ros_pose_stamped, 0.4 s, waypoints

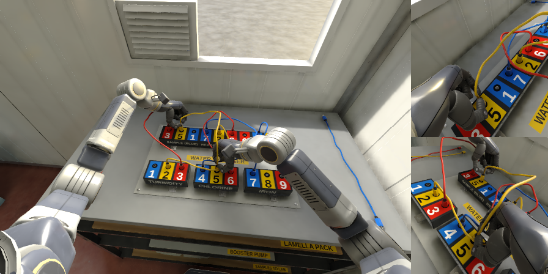R 459 0 876, -15 31 -94, 89 46 1, 0, tips 17 35 107, 19 56 108, 6 44 74, -10 40 66, -22 39 60. L 639 153 876, -16 -30 -94, -88 47 0, 1, tips 18 -34 106, 18 -57 108, 6 -43 74, -10 -40 66, -21 -39 60. Base. Camera 113 8 1386, 68 6 -73, 9 -100 0
right_pose: {position: {x: 0.4593, y: 0.0002, z: 0.8757}, orientation: {x: -0.509, y: -0.843, z: -0.093, w: 0.148}}
right_gripper: {position: 0.0003}
right_thumb: {thumb_x: 0.0174, thumb_y: 0.0346, thumb_z: 0.1067}
right_index: {index_x: 0.0189, index_y: 0.0562, index_z: 0.1085}
right_middle: {middle_x: 0.0065, middle_y: 0.0437, middle_z: 0.0744}
right_ring: {ring_x: -0.0098, ring_y: 0.0399, ring_z: 0.0657}
right_little: {little_x: -0.0217, little_y: 0.0390, little_z: 0.0602}
left_pose: {position: {x: 0.6390, y: 0.1534, z: 0.8759}, orientation: {x: 0.507, y: -0.845, z: 0.088, w: 0.150}}
left_gripper: {position: 0.0007}
left_thumb: {thumb_x: 0.0176, thumb_y: -0.0345, thumb_z: 0.1064}
left_index: {index_x: 0.0185, index_y: -0.0570, index_z: 0.1080}
left_middle: {middle_x: 0.0064, middle_y: -0.0434, middle_z: 0.0741}
left_ring: {ring_x: -0.0097, ring_y: -0.0399, ring_z: 0.0663}
left_little: {little_x: -0.0209, little_y: -0.0389, little_z: 0.0599}
base: {forward: 0.0000, left: 0.0000, turn_left: 0.000}

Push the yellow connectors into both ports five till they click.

right_pose: {position: {x: 0.4592, y: 0.0002, z: 0.8756}, orientation: {x: -0.509, y: -0.843, z: -0.093, w: 0.148}}
right_gripper: {position: 0.0005}
right_thumb: {thumb_x: 0.0175, thumb_y: 0.0396, thumb_z: 0.1057}
right_index: {index_x: 0.0188, index_y: 0.0525, index_z: 0.1076}
right_middle: {middle_x: 0.0065, middle_y: 0.0442, middle_z: 0.0742}
right_ring: {ring_x: -0.0099, ring_y: 0.0398, ring_z: 0.0657}
right_little: {little_x: -0.0215, little_y: 0.0390, little_z: 0.0602}
left_gripper: {position: 0.0000}
left_thumb: {thumb_x: 0.0174, thumb_y: -0.0386, thumb_z: 0.1064}
left_index: {index_x: 0.0197, index_y: -0.0496, index_z: 0.1071}
left_middle: {middle_x: 0.0063, middle_y: -0.0433, middle_z: 0.0741}
left_ring: {ring_x: -0.0097, ring_y: -0.0400, ring_z: 0.0663}
left_little: {little_x: -0.0206, little_y: -0.0388, little_z: 0.0600}
base: {forward: -0.0001, left: -0.0002, turn_left: 0.000}
